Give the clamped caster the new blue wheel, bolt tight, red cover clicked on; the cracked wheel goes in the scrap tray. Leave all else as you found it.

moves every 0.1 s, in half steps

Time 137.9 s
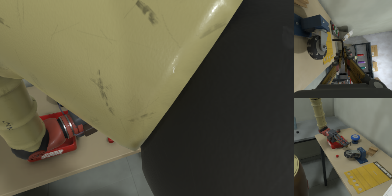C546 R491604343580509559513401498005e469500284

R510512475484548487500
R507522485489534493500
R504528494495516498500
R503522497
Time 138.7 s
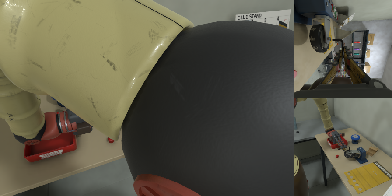C546 R493610339593507537506400503005e467509291

hold
hold
hold
R503500501
R504504505499502503500
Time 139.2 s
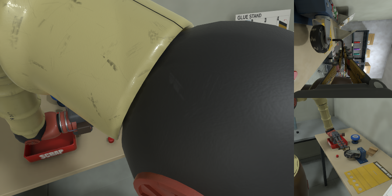C546 R493610340593507537506400503005e467510291

hold
R503500501
hold
hold
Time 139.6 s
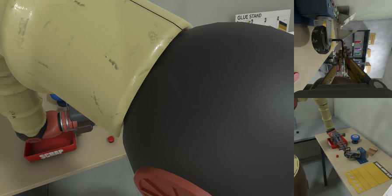C546 R493611341593508536507400503005e467510292

hold
hold
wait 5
R502498499
R502502499
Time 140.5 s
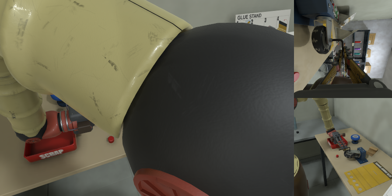C546 R493611341593508536507400503005e467510292

R501504497
R503506497
hold
hold
